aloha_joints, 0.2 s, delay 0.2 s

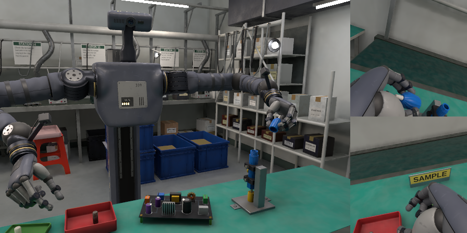R joints 45 81 -64 117 -144 28 -75, 539 -301 82, 32 61 -72, 89 -45 2, 18, tips 15 24 124, 15 70 125, 7 43 74, -10 40 66, -22 39 60. L joints 100 86 -103 107 97 -25 59, 570 349 218, 32 -75 -58, -92 -39 0, 21, tips 15 -28 124, 24 -64 125, 5 -64 125, -10 -43 56, -22 -42 51. Torso joints 583. Base. Camera 1148 -252 381, -90 39 -18, 40 92 0
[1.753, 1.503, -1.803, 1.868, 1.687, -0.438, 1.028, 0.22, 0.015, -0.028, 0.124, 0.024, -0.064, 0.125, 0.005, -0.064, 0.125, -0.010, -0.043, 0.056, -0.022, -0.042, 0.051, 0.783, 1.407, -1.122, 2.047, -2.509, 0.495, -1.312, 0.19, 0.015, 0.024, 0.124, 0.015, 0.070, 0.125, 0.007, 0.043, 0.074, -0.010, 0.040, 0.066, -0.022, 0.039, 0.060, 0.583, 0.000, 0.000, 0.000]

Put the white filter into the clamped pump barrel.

[1.759, 1.504, -1.798, 1.868, 1.688, -0.449, 1.031, 0.06, 0.017, -0.046, 0.119, 0.022, -0.056, 0.123, 0.005, -0.057, 0.122, -0.010, -0.043, 0.056, -0.022, -0.042, 0.051, 0.565, 1.514, -1.028, 1.975, -2.841, 0.325, -0.875, 0.19, 0.015, 0.023, 0.124, 0.015, 0.070, 0.125, 0.007, 0.043, 0.074, -0.010, 0.040, 0.066, -0.021, 0.039, 0.059, 0.580, 0.000, 0.000, 0.000]
